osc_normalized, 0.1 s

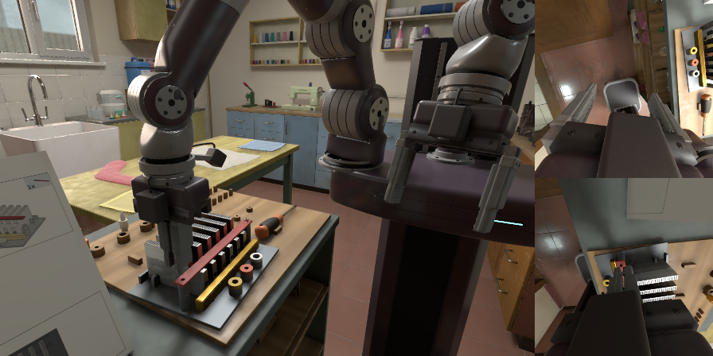R 404 -356 111, 0 0 -100, 5 -100 0, 8. L 288 -39 214, 27 -11 -96, -40 -92 0, 94. Base. Camera 678 -71 365, -84 -43 -33, -46 89 1

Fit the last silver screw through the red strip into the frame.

[0.004, 0.013, -0.006, 0.002, 0.001, 0.014, 1.00, 0.000, 0.000, 0.000, 0.000, 0.000, 0.000, -1.00, 0.000, 0.000, 0.000]
